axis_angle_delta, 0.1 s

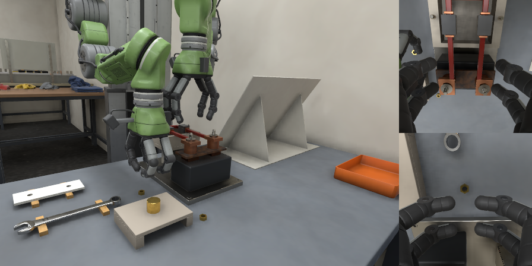R 456 -123 46, 0 0 -100, -98 -21 0, 21, tips 19 -18 131, 18 18 131, -18 18 131, -18 -18 131. L 417 -6 165, 0 0 -100, -20 98 0, 72, tips 18 44 146, 18 -44 147, -18 -44 147, -18 44 147. Base. Camera 948 -262 271, -86 45 -25, 46 89 5

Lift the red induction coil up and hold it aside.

right position: 0.0 0.0 0.0; gripper: 2.1; thumb: 0.0 0.0 0.0; index: 0.0 0.0 0.0; middle: 0.0 0.0 0.0; ring: 0.0 0.0 0.0
left position: 0.1 0.0 0.0; rotation: -0.84 -0.53 0.09 0.1; gripper: 7.3; thumb: 0.0 -0.1 0.0; index: 0.0 0.0 0.0; middle: 0.0 0.0 0.0; ring: 0.0 0.0 0.0
base: 0.0 0.0 0.0
